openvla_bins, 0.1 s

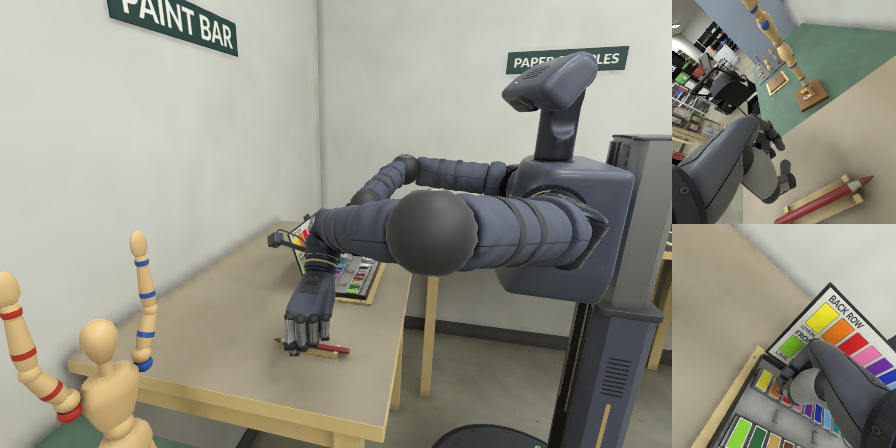R -27 139 932, 4 96 28, -96 -4 27, 0, tips 11 40 124, 17 50 125, 6 44 72, -10 40 64, -21 39 57. L -58 219 618, 0 97 23, 27 -23 94, 7, tips 17 -31 106, 18 -62 108, 6 -44 74, -10 -40 66, -21 -39 60. Camera 433, -1 -96 -28

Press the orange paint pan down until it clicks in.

128 136 131 128 128 128 0 128 128 128 128 128 128 128 128 128 128 128 128 128 128 128 128 128 128 128 128 128 17 128 128 128 128 128 128 128 128 128 128 128 128 128 128 128
